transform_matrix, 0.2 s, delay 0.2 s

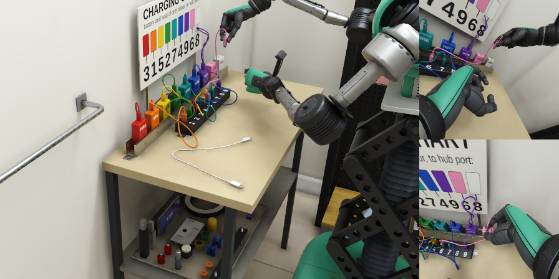R 632 -178 190, 9 57 -82, 98 -18 -2, 1, tips 13 36 125, 16 58 127, 6 45 63, -10 43 56, -22 42 51. L 468 -125 101, -1 -95 -31, -100 2 -3, 14, tips 17 -26 106, 17 -68 107, 6 -43 74, -10 -41 66, -22 -39 59. Base. Camera 28 1398 744, 33 -80 -50, -92 -40 4
right matrix: 0.157 0.983 0.090 0.632 0.804 -0.180 0.566 -0.178 0.573 -0.016 -0.819 0.190; gripper: 0.001; thumb: 0.013 0.036 0.125; index: 0.016 0.058 0.127; middle: 0.006 0.045 0.063; ring: -0.010 0.043 0.056; little: -0.022 0.042 0.051
left matrix: -0.034 -0.999 -0.014 0.468 -0.305 0.023 -0.952 -0.125 0.952 -0.029 -0.306 0.101; gripper: 0.014; thumb: 0.017 -0.026 0.106; index: 0.017 -0.068 0.107; middle: 0.006 -0.043 0.074; ring: -0.010 -0.041 0.066; little: -0.022 -0.039 0.059
base: 0.000 0.000 0.000

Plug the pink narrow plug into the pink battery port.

right matrix: 0.127 0.990 0.067 0.665 0.810 -0.142 0.569 -0.182 0.573 -0.018 -0.820 0.164; gripper: 0.000; thumb: 0.016 0.053 0.120; index: 0.019 0.042 0.121; little: -0.021 0.041 0.052
left matrix: -0.009 -0.998 0.062 0.488 -0.308 -0.057 -0.950 -0.115 0.951 -0.028 -0.306 0.128; index: 0.017 -0.067 0.107; middle: 0.006 -0.044 0.073; little: -0.021 -0.039 0.060
